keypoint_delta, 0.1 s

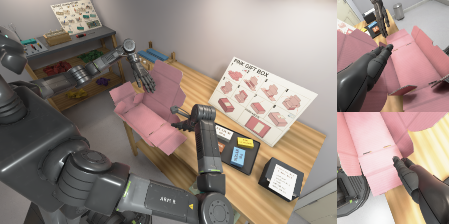R 40 636 430, -35 85 -38, 0 41 91, 28, tips 55 104 74, 27 143 96, 4 151 104, -18 143 100, -40 122 85. L -176 578 757, -17 97 -19, -75 0 66, 29, tips 55 -104 74, 27 -144 97, 4 -153 102, -18 -145 98, -40 -123 85. Base. Camera 1530, 0 72 70, 100 0 0

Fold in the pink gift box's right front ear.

R478463484507496489500500496t500500500i500500500m501502498r501501499l500500500 L499500499498499504504499498t500500500i500500500m500500500r500500500l500501500
